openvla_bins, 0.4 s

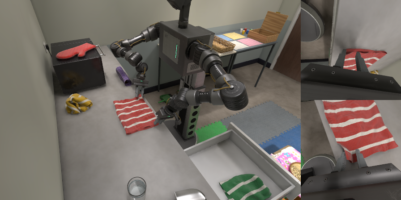R -83 -32 1310, -9 100 2, -93 -8 -37, 30. L 47 139 1102, -47 60 65, -79 5 -62, 30. Camera 1739, 0 -78 -63

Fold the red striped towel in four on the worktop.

134 107 127 136 127 115 69 138 116 119 128 146 126 69
